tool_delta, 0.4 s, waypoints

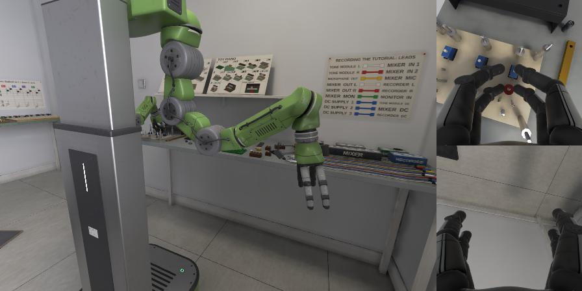R 275 266 532, 18 98 -9, 23 5 97, 126, tips 18 -74 147, 18 74 147, -18 74 147, -18 -74 147. L -423 264 1514, 11 82 56, 98 0 -19, 13, tips 18 14 146, 18 -15 147, -18 -15 147, -18 15 147. Base. Camera 1107, 1 24 97, 100 -2 0

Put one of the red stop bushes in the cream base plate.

R500500500i500500500m500500500r500500500 L492500512500500500501t500500500i500500500m500504498r500495498 B500500500
